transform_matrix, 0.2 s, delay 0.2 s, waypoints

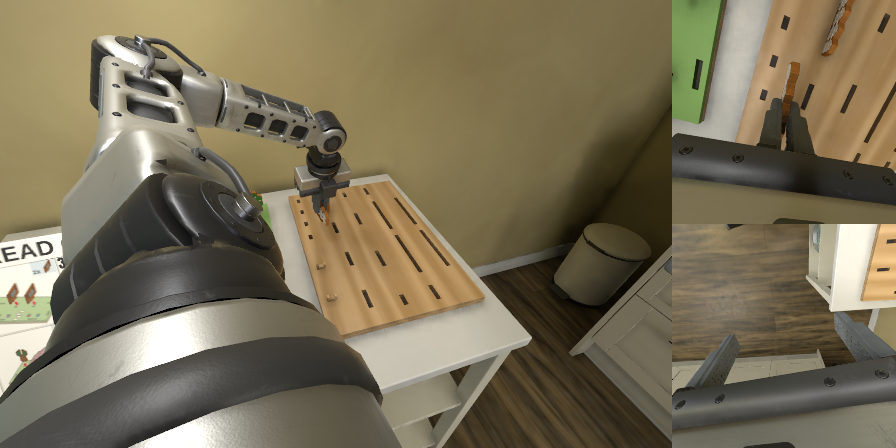R 401 46 347, 0 0 -100, 0 100 0, 110. L 297 615 104, 2 26 -96, 100 -6 1, 7. Base. Head 64 39. Camera 77 77 519, 34 70 -63, 90 -44 0
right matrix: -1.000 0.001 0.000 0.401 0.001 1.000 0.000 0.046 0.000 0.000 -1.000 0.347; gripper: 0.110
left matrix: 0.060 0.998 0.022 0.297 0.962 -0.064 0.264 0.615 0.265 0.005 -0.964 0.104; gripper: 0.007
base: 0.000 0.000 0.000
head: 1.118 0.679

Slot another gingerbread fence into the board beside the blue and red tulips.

right matrix: -1.000 0.001 0.000 0.401 0.001 1.000 0.001 0.045 0.000 0.001 -1.000 0.348
left matrix: -0.367 0.925 -0.098 0.248 0.893 0.379 0.243 0.606 0.262 0.002 -0.965 0.114; gripper: 0.000
